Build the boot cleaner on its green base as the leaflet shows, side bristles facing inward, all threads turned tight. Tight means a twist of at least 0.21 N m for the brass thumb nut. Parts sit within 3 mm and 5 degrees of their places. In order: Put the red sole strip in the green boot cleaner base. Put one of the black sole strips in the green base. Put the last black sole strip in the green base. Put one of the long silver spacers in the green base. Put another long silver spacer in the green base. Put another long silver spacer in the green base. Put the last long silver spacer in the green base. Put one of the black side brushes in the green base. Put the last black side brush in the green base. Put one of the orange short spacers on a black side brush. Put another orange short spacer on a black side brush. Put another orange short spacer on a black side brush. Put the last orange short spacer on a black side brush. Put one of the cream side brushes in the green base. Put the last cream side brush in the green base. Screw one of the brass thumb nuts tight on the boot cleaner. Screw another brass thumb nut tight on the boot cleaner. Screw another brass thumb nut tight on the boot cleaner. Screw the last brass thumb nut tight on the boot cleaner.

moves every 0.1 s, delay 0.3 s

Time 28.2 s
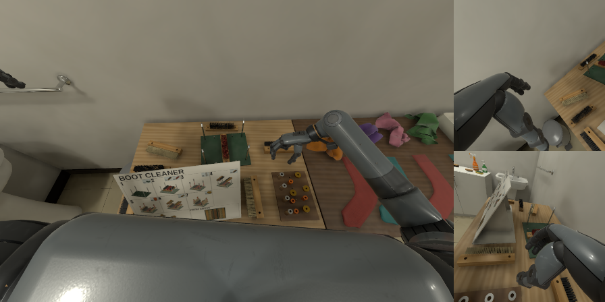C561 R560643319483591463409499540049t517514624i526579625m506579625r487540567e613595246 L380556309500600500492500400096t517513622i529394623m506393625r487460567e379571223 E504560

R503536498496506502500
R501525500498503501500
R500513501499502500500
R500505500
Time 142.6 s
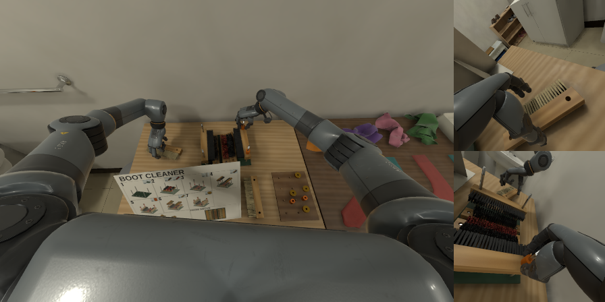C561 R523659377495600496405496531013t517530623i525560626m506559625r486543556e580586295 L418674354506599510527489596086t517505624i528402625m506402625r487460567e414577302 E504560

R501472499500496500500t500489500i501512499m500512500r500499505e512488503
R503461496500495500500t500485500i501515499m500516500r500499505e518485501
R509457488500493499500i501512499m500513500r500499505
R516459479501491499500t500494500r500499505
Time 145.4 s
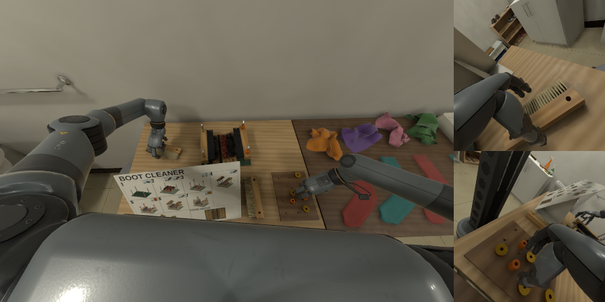C561 R590671290500600499402500481049t517514624i527579624m506579625r487540567e629563237 L418674354506599510527489596086t517505624i528402625m506402625r487460567e413577302 E504560

hold
hold
R500507500t500506500i499495500m500494500
R501513500t500511500i499489500m500489500
R500514500501500500500t500512500i499488500m500488500
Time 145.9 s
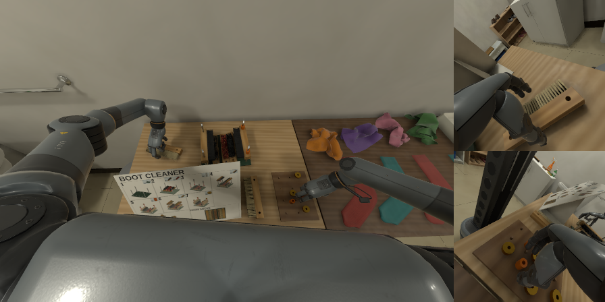C561 R591673289500600499402500479049t517514624i527579624m506579625r487540567e629564237 L418674354506599510527489596086t517505624i528402625m506402625r487460567e414577302 E504560

R500512500t500511500i499489500m500488500
Rt500510500i499489500m500488500
R500502500t500510500i499490500m500495500
Rt500503500i500495500m500494500
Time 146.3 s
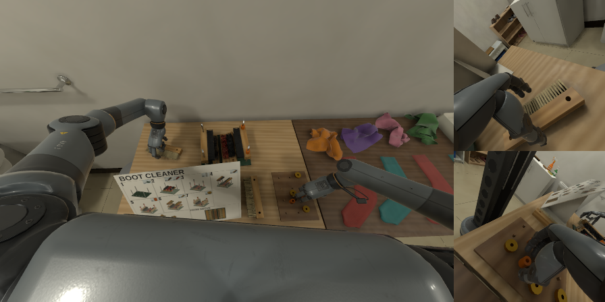C561 R591677289500600500402500479031t517523624i526570624m506570625r487540567e628568237 L418674354506599510527489596086t517505624i528402625m506402625r487460567e413577301 E504560

Ri500499500m500499500
Rt502513496i500494498m500492497r500500499
Rt503526490i499488495m500488494r500500497
Rt503523491i499489496m500490495
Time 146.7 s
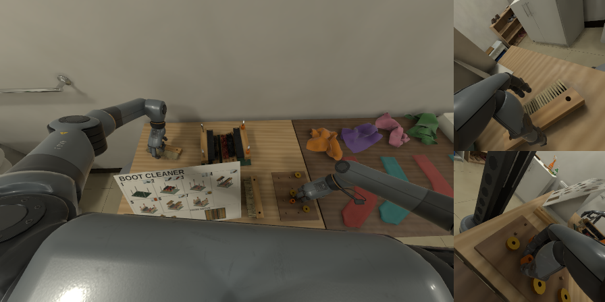C561 R591679289500600500402500479013t517531624i525561625m506561625r487540567e628569237 L418674354506599510527489596086t517505624i528402625m506402625r487460567e414577302 E504560

Rt502519493m500490496r500500497
Rt502518494r500500497
Rr500500497
Rt502517494r500500497
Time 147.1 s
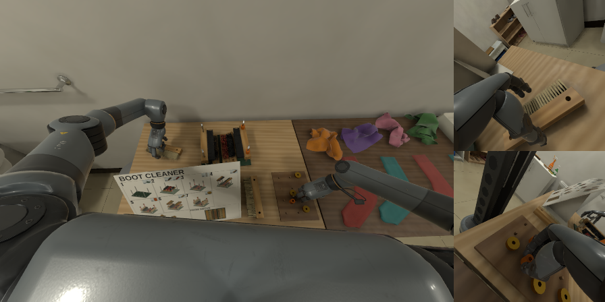C561 R591679289500600500402500479009t517534623i525560624m506559624r487540564e628569237 L418674354506599510527489596086t517505624i528402625m506402625r487460567e413577302 E504560

R500499500i499490497m500491496r500500497
R500492500500502500500t502516495
R499483500500503500500i499491497m500492496r500501498
R496470502500505500500t502515495r500501498e506472498
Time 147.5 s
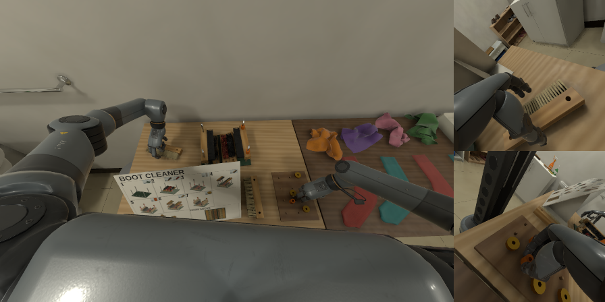C561 R591679289500600500402500479009t517533623i525560624m506558625r487540561e628569237 L418674354506599510527489596086t517505624i528402625m506402625r487460567e414577302 E504560

R491459506500506500500
R482456513500507501500i499492497m500493497r500501499
R472460519499507501500t502517495i499491497m500492497
R465467524499507501500t502519494i499490497m500491496r500501499
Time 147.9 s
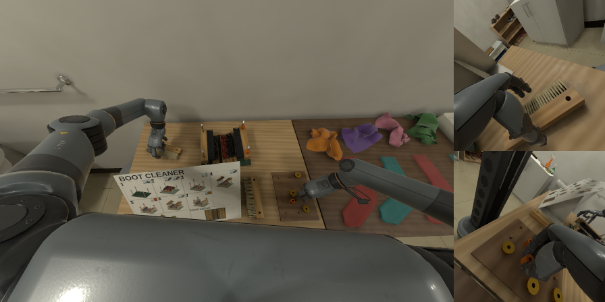C561 R590672289500600500401500483010t517533623i525560625m506558625r487541558e629563236 L418674354506599510527489596086t517505624i528402625m506402625r487460567e413577302 E504560

R460473528500506501500t502517494r500501499
R457480529500505501500t502514495i499491497m500493496
R456485530500504501500i499492497m500493497
R455488530500504501500t501514496
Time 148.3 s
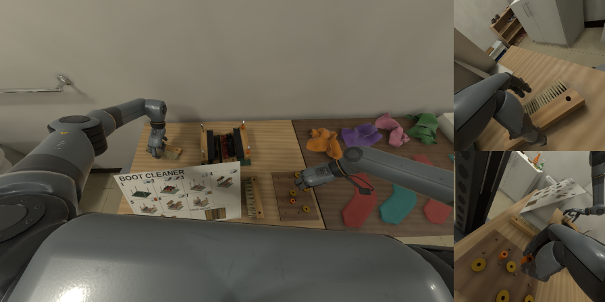C561 R580655297500600499400500493010t517533623i525560625m506558625r487542557e631554238 L418674354506599510527489596086t517505624i528402625m506402625r487460567e414577302 E504560

R455489531501504501500
R455490531501504500500t502517495i499491497m500492497e488525530
R455490531500503500500
R454489531500503501500t503519494i499490497m500491496
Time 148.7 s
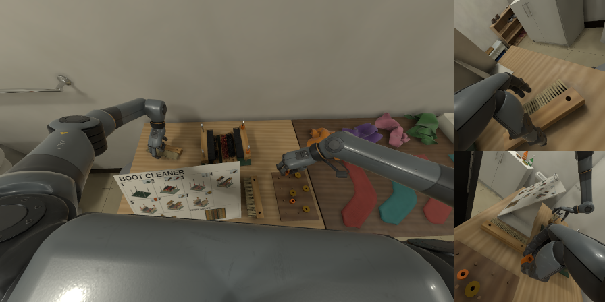C561 R561648309499600499400499500010t517532623i525560625m506558625r486543556e629563246 L418674354506599510527489596086t517505624i528402625m506402625r487460567e414577302 E504560

R455490530501504501500t503520493i499489496m500490495
R455490530501504501500
R455490530500503500500t502519493
R455489531501503500500m500491496
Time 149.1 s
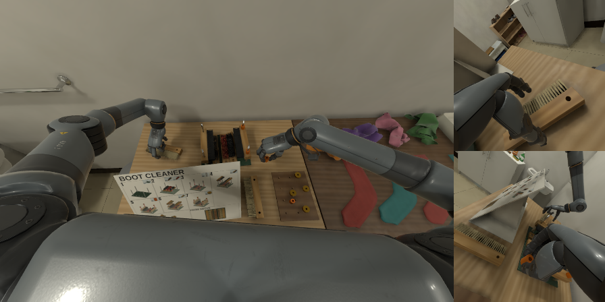C561 R541644323498600499400498505010t517533623i525560625m506558625r486543556e622574260 L418674354506599510527489596086t517505624i528402625m506402625r487460567e413577302 E504560

R455490530501504501500t502518494i499490497
R455490530501504501500
R455490530501503501500
R456490530501503500500i499490496
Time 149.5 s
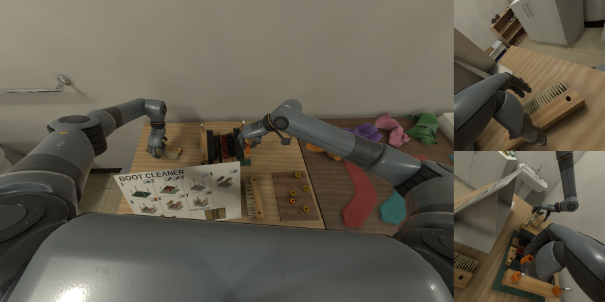C561 R522639336498600500400498510009t517533623i525560625m506558625r486543556e610582275 L418674354506599510527489596086t517505624i528402625m506402625r487460567e413577302 E504560

R455490530500504500500
R455491531501504501500t502517494m500492496
R455493531501504501500
R456497530501505501500
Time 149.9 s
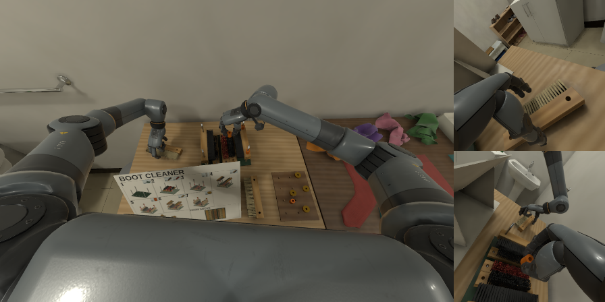C561 R503635349498600500401498515009t517533623i525560625m506558625r486543556e593584289 L418674354506599510527489596086t517505624i528402625m506402625r487460567e413577302 E504560

R456501530501506501500t503519494m500491496
R464510525501506501500
R472518519501507501500t503520493i499489496
R486520511501506501500
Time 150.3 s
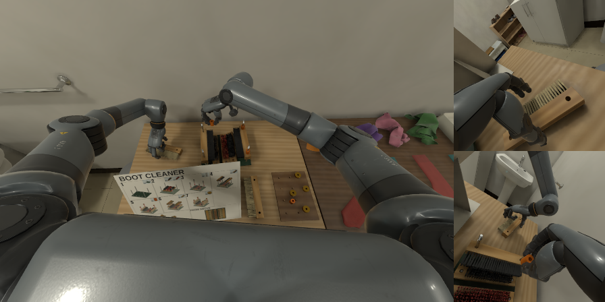C561 R483632362497600500402497521009t517533623i525559624m506558625r486543556e573582299 L418674354506599510527489596086t517505624i528402625m506402625r487460567e414577301 E504560

R496516504501504501500
R502510501t502516495i499491497m500492497
Rt502513496i499492498m500494497
hold
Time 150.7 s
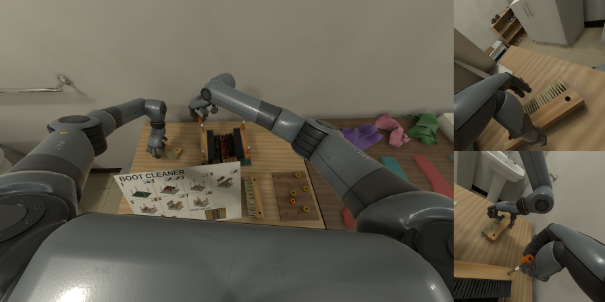C561 R471638371497600501405496530009t517533623i525560625m506558625r486543556e557581302 L418674354506599510527489596086t517505624i528402625m506402625r487460567e414577301 E504560

hold
R501504500500500499500i499492497
R502507500
R502508500t501512496
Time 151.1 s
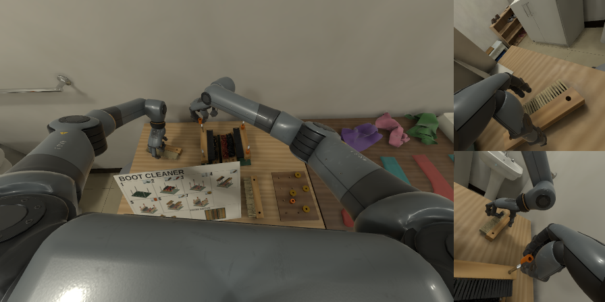C561 R470641371496600501405496531010t517533623i525560625m506558625r486543556e556582301 L418674354506599510527489596086t517505624i528402625m506402625r487460567e413577302 E504560

R501508500
Rt501513496
R500502500t502515495
Ri499492497m500493497
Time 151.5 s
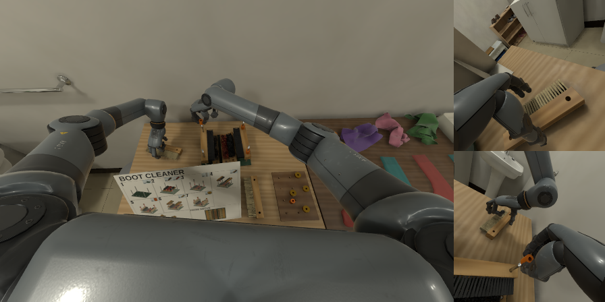C561 R471643371497600501405496531010t517532623i525560625m506558625r486543556e556583301 L418674354506599510527489596086t517505624i528402625m506402625r487460567e414577302 E504560

Rt502516495
R500501500i499491497
R500507499e499499501
R500515499
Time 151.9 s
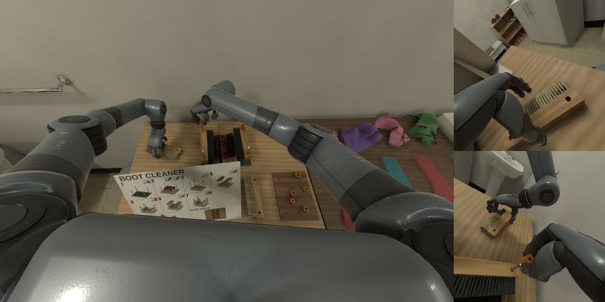C561 R471644371497600501405496531010t517533623i525560625m506558624r486543556e555583301 L418674354506599510527489596086t517505624i528402625m506402625r487460567e414577302 E504560

R500525500
R499531500
R500527500
R500518500t502517495i499490497m500492497
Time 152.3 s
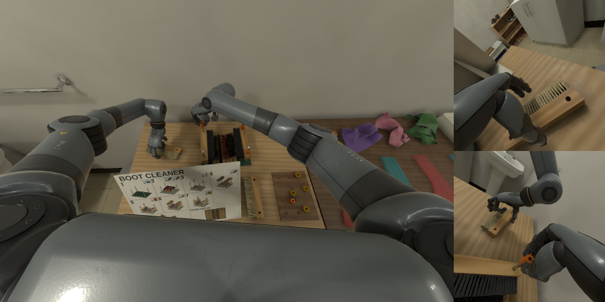C561 R471647371497600501405497531010t517533623i525560625m506558624r486543556e555583301 L418674354506599510527489596086t517505624i528402625m506402625r487460567e414577302 E504560

R500509500t501516495i499491497m500493497
hold
hold
Rt502515496
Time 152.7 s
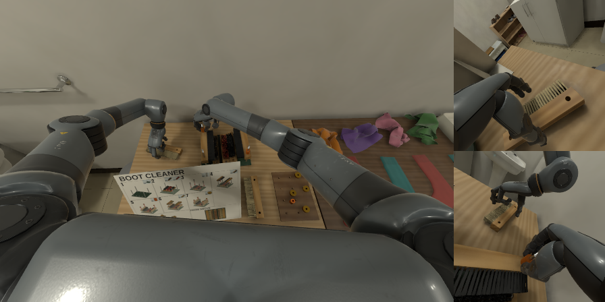C561 R471658371497600501405496531010t517533623i525560625m506558625r486543556e549586299 L418674354506599510527489596086t517505624i528402625m506402625r487460567e414577301 E504560

Rt502511497i500494498m500495498
R501500500t500504499i500498499m500498499
R501499500t500500499i500501500m500501500
Rt500499500i500501500m500501500
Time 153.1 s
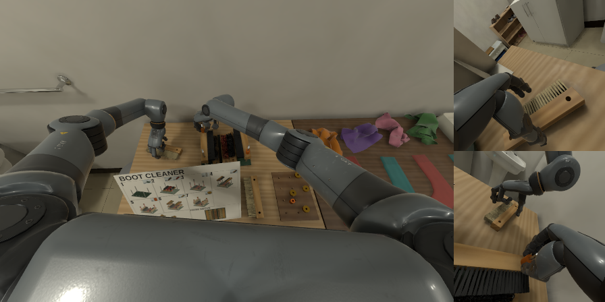C561 R471659371497600501405496531010t517532623i525559625m506558625r486543556e548586299 L418674354506599510527489596086t517505624i528402625m506402625r487460567e414577302 E504560

R500499500t500498500i500502500m500502500
R500493500t500498500i500502500m500502500
R500485500t500495500i501506500m500508500r500499502
R500471499t500490500i501511500m500513500r500499505
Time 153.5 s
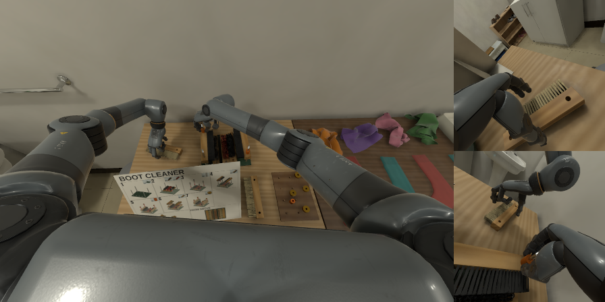C561 R471659371497600501405496531013t517530623i525561625m506560625r486543556e548586298 L418674354506599510527489596086t517505624i528402625m506402625r487460567e414577301 E504560

R502460498t500485500i501515500m500516500r500498507
R510457492i501513500m500513500r500498506
R520462484t500493500r500499505e543495501
R531480475r500500504
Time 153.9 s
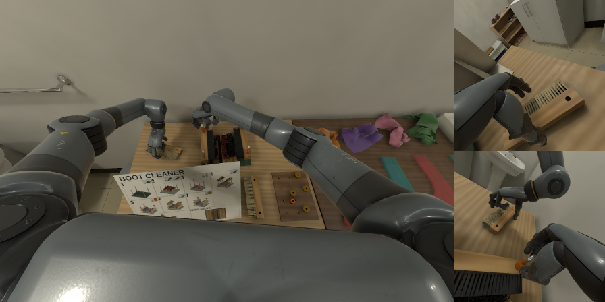C561 R471650371497600502405496531029t516523624i526569625m506569625r487542559e552585299 L418674354506599510527489596086t517505624i528402625m506402625r487460567e414577301 E504560

R538497469
R541508466499499499500
R540512467
R540514467
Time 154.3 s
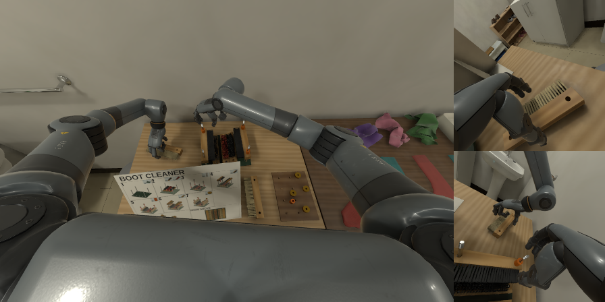C561 R481638363497600502405496531049t516514624i527580625m506579625r487540566e570584299 L418675354506599510527489596086t517505624i528402625m506402625r487460567e414577302 E504560

R541514467
R541513466
R541513467499500499500
R541513467
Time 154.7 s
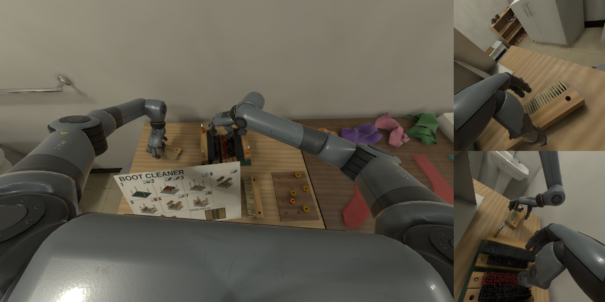C561 R498642349497600502405497530049t516514624i527580625m506580625r487541567e589588289 L418674354506599510527489596086t517505624i528402625m506402625r487460567e414577301 E504560

R540513467
R539513468
R540513467
R540513467e527479468
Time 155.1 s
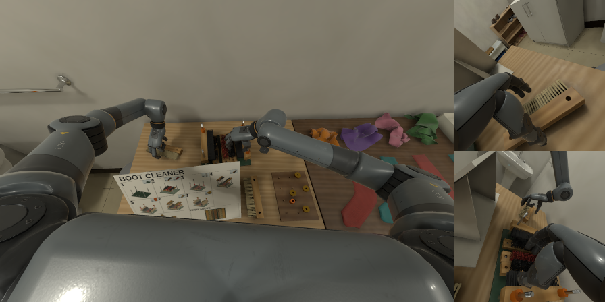C561 R515647334498600501405498531049t516514624i527580625m506580625r487541567e606588274 L418674354506599510527489596086t517505624i528402625m506402625r487460567e414577302 E504560

R541513467499500499500
R541512468
R540512467
R540513467
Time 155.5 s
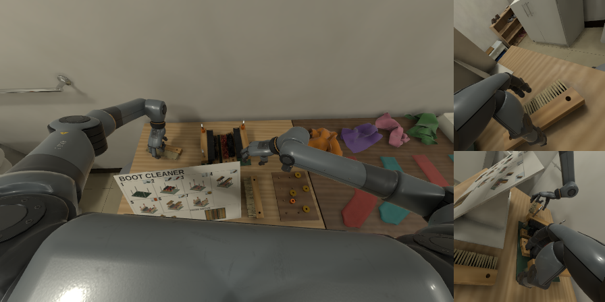C561 R533653320498600501405498531049t516514624i527580625m506580625r487541567e619581259 L418674354506599510527489596086t517505624i528402625m506402625r487460567e414577302 E504560

R540513467500500499500
R540512468
R540513467
R539514468
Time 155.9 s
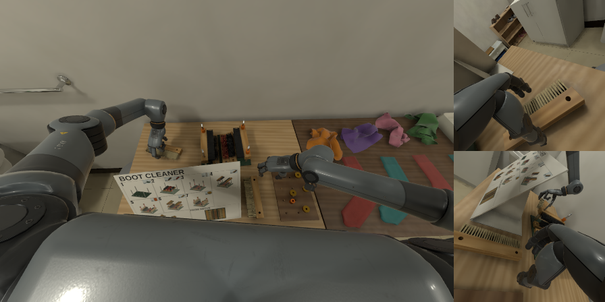C561 R550658306499600501405499531049t516514624i527580625m506580625r487541567e627569246 L418674354506599510527489596086t517505624i528402625m506402625r487460567e414577302 E504560

R538515469499499499500
R533519474
R524522481
R513520489
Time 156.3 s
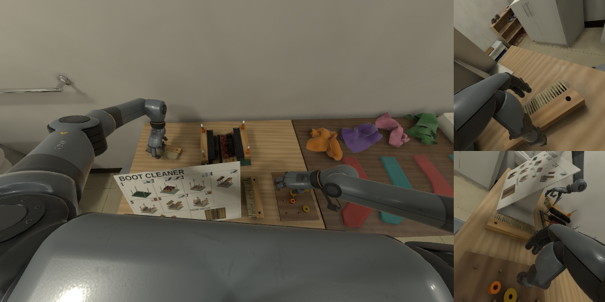C561 R567664292499600501405499531049t516514624i527580625m506580625r487541567e630555238 L418674354506599510527489596086t517505624i528402625m506402625r487460567e414577302 E504560

R505515496
R501508499
hold
hold
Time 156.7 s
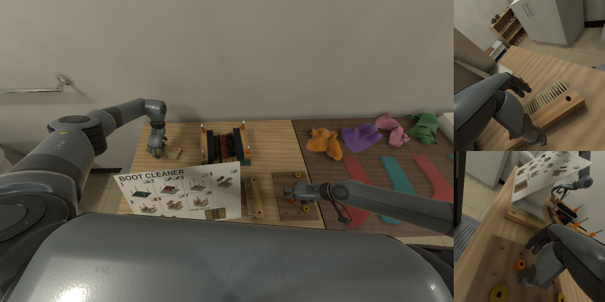C561 R576672285500600500405500530049t516514624i527580625m506580625r487541567e630554235 L418674354506599510527489596086t517505624i528402625m506402625r487460567e413577302 E504560

hold
R500506500500501500500t500507500i499494500m500494500
R500513501t500512500i499489500m500488500
R500514500t500513500i499488500m500487500
R500512500t500511500i499487500m500487500
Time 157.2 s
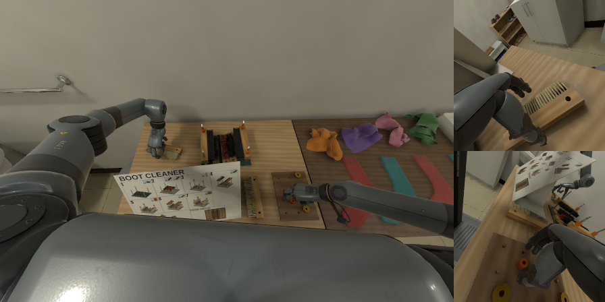C561 R576673285500600500405500530049t516514624i527580625m506580625r487541567e631556235 L418674354506599510527489596086t517505624i528402625m506402625r487460567e414577302 E504560

R500507499t500510500i499487500m500488500
Rt500510500i499494500m500494500
Rt500504500i499494499m500495499
Rt501506498i500495498m500496498
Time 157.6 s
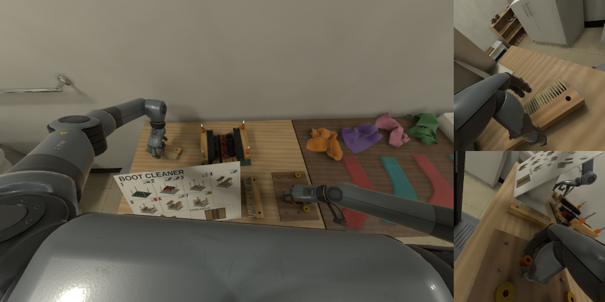C561 R576678285500600500405500531023t516527624i525567625m506566625r487541567e630560235 L418674354506599510527489596086t517505624i528402625m506402625r487460567e413577301 E504560

Rt503517493i499489496m500490495r500500497
Rt504527488i499486494m500487493
Rt504524490i499487495m500489494r500500497
Rt504526490i499485495m500487494r500500497
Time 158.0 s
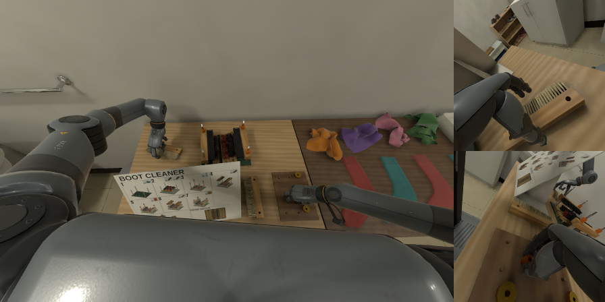C561 R576679285500600500405500531013t516531624i525560625m506560625r487541567e630561236 L418674354506599510527489596086t517505624i528402625m506402625r487460567e414577302 E504560

Rt504527489i499483494m500486494r500500497
Rr500500497
Rt504526490i499485494m500487494r500500497
R500499501t504524491i499486495m500488494
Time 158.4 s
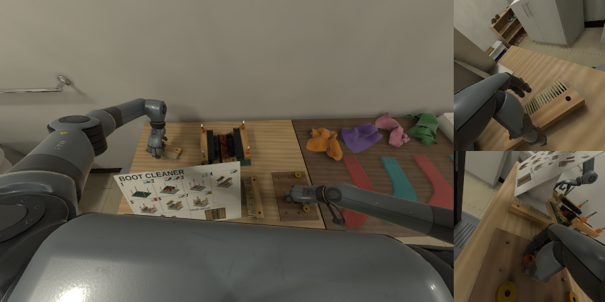C561 R576679285500600500405500531009t516533623i525560625m506558624r487541563e630561236 L418674354506599510527489596086t517505624i528402625m506402625r487460567e414577302 E504560

R497493502t504522492i499487495m500489495r500501497
R492487504500499500500t504520493i499488496m500490495
R479483510500496500500t504519494i499489496m500491496
R466481516500494500500t504518494r500501499
